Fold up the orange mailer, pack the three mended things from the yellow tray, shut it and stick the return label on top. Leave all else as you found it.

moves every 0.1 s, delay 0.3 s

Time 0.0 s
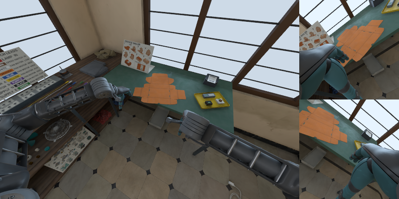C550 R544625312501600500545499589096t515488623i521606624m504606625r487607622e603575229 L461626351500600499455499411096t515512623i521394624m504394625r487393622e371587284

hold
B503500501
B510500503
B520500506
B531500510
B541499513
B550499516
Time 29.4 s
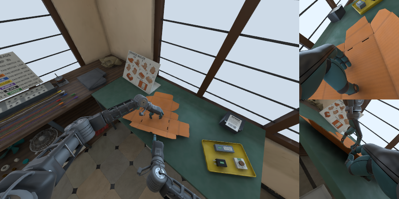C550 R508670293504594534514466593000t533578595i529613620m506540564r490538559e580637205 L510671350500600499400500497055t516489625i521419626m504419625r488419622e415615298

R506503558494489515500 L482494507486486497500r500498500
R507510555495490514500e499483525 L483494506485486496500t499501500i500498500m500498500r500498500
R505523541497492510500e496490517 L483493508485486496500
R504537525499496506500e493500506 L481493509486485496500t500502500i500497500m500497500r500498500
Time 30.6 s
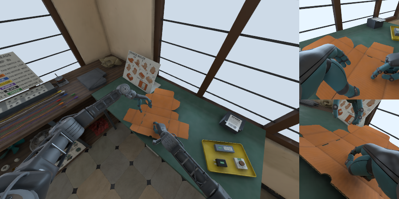C550 R510683325474595515500484599000t533578595i529611620m506540564r490538559e575632218 L490656358529584453418496442067t515494625i521413626m504412625r488412622e402612296

Ri498496502 L482495506485486496500r500498500
L483495506485486496500t500503500i500498500m500498500r500498500
L485496507486486497500m500498500
Ri498494503 L486497508486485497500t500503500i500497500m500497500r500498500
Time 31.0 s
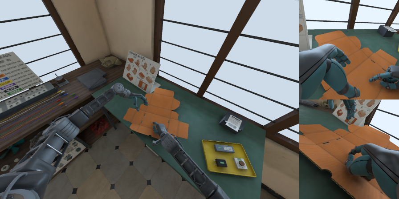C550 R510684325474595516500483599000t533578595i530614619m506540564r490538559e575632218 L483653361544571445431488428071t515496625i521410626m504410625r487409622e397611294

Ri498492503 L487498509486485497500r500498500
L489499509486485497500t500502500i500498500m500498500r500497500
Ri497492503 L491500510486485497500r500498500
Ri497492503 L493501511486485498500t500502500i500498500m500498500r500498500
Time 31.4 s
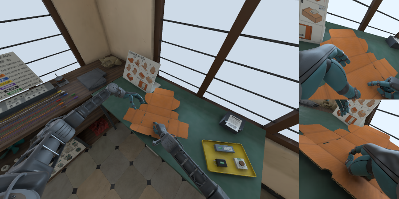C550 R510684325474595516500483599000t533578595i530614620m506540564r490538559e575632218 L478651364559557443446475420077t515499625i521407626m504407625r487407622e394611292

Ri497492503 L494502512486485498500
Ri497491503 L495502513487485498500t500502500i500498500m500497500r500498500
L495503513487484498500m500498500
L496503512486485499500t500502500i500498500m500498500r500497500
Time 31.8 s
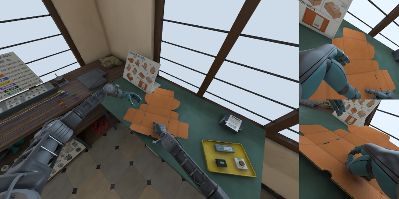C550 R510683325474595517500483598000t533578595i529612621m506540564r490538559e575632218 L475650368572544447462460416081t515501625i521405626m504405625r487405622e393611291

Ri498491503 L496503511486485499500r500498500
L496502512486485498500t500502500i500498500m500498500r500498500
L495503512487484498500m500498500e497496501
L496503512487484498500t500502500i500498500m500497500r500498500
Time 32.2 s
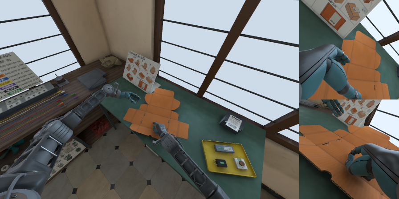C550 R510683325474595517500483598000t533578595i529611621m506540564r490538559e575632218 L473651374584533456479445419086t515504625i521403626m504403625r487402622e393611292

L498502511486485499500m500498500
L500503511486485499500t500502500i500498500m500498500r500497500
Ri497491504 L502503511486485498500
L502503511486485498500t500502500i500498500m500498500r500498500
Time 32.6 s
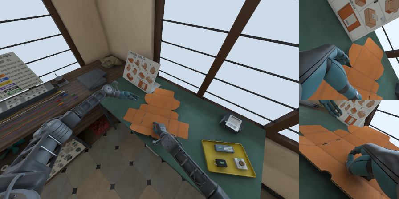C550 R510683325474595517500482598000t533578595i529611621m506540564r490538559e575632218 L472651380593523470494431428091t515506625i521400626m504400625r487400622e392610292

Ri497490503 L504503511486485498500
Ri498492503 L505503512487484499500t500502499i500498499m500497500r500498500
L506503512487484499500m500498500
Ri498492502 L507503511486485498500t500502500i500496499m500498500r500498500
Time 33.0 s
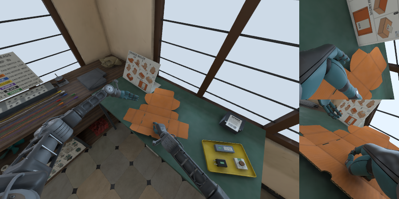C550 R510683325474595517500482598000t533578595i529610622m506540564r490538559e575632218 L473652385598517486506418444095t515508624i521398625m504398625r487398622e394609293

Ri498490503 L507504511486485498500
Ri498491502 L508503511486485498500t500502500m500498500r500498500
L508504511486484498500i500497499
L510507510487485498500t500502500m500498500r500498500
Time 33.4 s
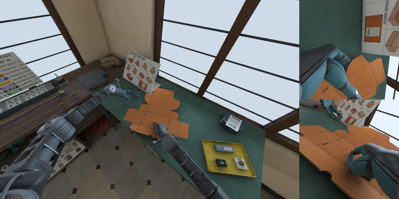C550 R510683325474595517500482598000t533578595i529610622m506540564r490538559e575632218 L475653391599513505514408462096t515510624i521399626m504396625r487396622e397608296

L514517507490489499500i500498499
L516524504493493500500
L512519501
hold
